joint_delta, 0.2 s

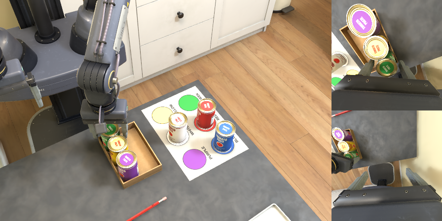R joints -30 20 -11 90 -15 78 23, 443 -135 239, 0 0 -100, 0 -100 0, 110. L joints -17 42 6 94 -28 55 15, 475 64 68, 0 0 -100, -41 -91 0, 70. Torso joints 442. Camera 1048 -17 874, -57 24 -79, 41 91 -1

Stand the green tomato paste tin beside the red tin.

L501506497504497489502500
